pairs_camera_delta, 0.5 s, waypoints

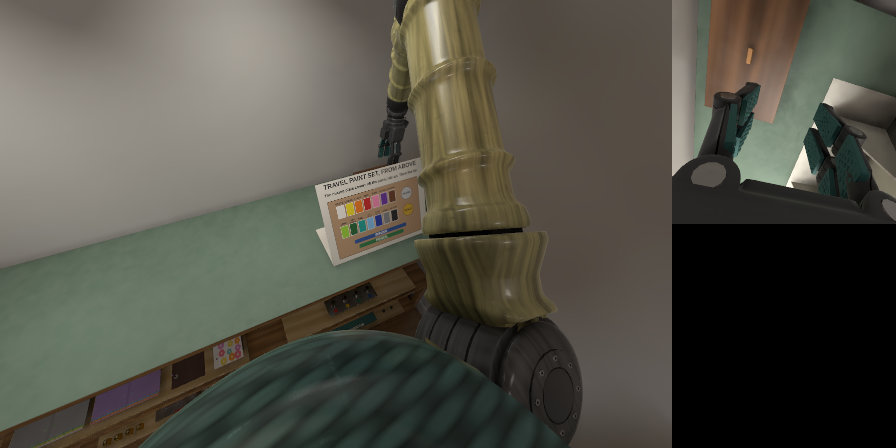R 223 -287 981, 0 68 74, 40 67 -62, 60. Base. Head -33 48. Camera 725, 0 -67 -74

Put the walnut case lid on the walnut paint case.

done
